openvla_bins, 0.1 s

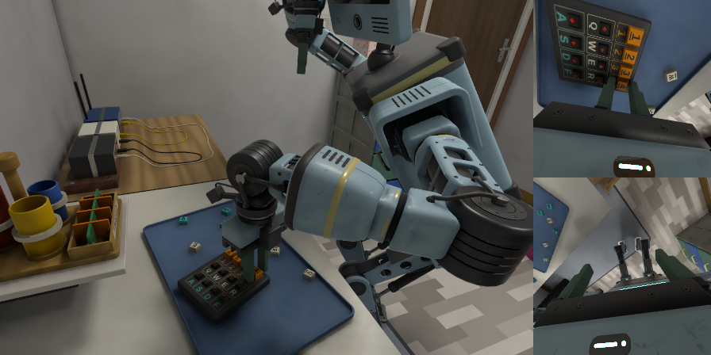R 96 -302 850, -2 88 48, 14 -47 87, 110. L -20 168 581, -2 88 47, 70 -32 64, 25. Base. Camera 467, 2 -88 -48

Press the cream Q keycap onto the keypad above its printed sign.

128 128 128 128 128 128 255 130 123 126 128 132 130 59 128 128 128
